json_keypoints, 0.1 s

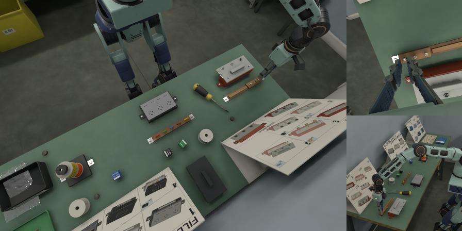R 546 407 56, -1 0 -100, 0 -100 0, 16. Base. Camera 681 -218 701, -26 21 -94, 52 85 5
{"arm": {"points": [547.2, 406.4, 175.8, 546.5, 424.7, 55.9, 546.5, 389.0, 55.7]}, "base": [0.0, 0.0, 0.000]}

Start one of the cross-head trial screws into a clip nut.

{"arm": {"points": [547.6, 406.5, 166.6, 547.0, 424.9, 46.7, 546.9, 389.1, 46.5]}, "base": [0.1, 0.0, 0.000]}
